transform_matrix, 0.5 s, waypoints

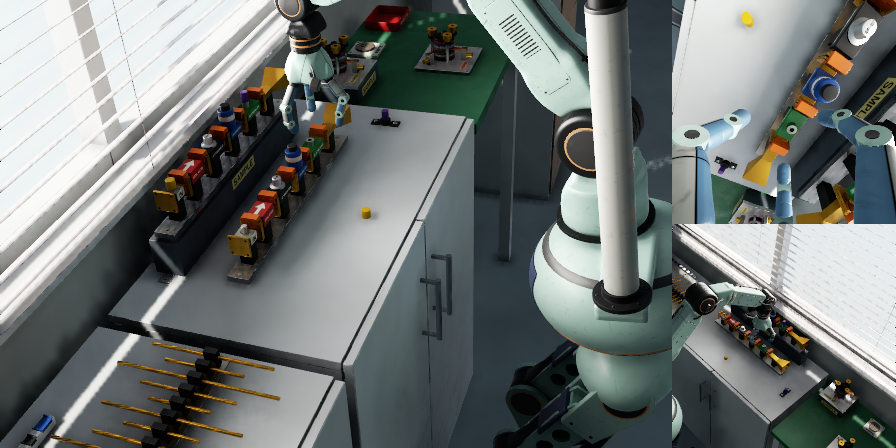R 527 -95 151, -1 0 -100, 100 -1 -1, 85, tips 0 -51 147, 44 25 147, -44 25 146. Base. Camera -125 1326 1002, 33 -74 -58, -93 -35 -9
matrix: 0.006 1.000 -0.008 0.527 1.000 -0.006 0.000 -0.095 0.000 -0.008 -1.000 0.151; gripper: 0.085; thumb: 0.000 -0.051 0.147; index: 0.044 0.025 0.147; middle: -0.044 0.025 0.146
base: 0.000 0.000 0.000

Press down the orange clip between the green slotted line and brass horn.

matrix: 0.006 1.000 -0.014 0.526 1.000 -0.006 0.009 -0.110 0.009 -0.015 -1.000 0.106; gripper: 0.086; index: 0.044 0.026 0.147
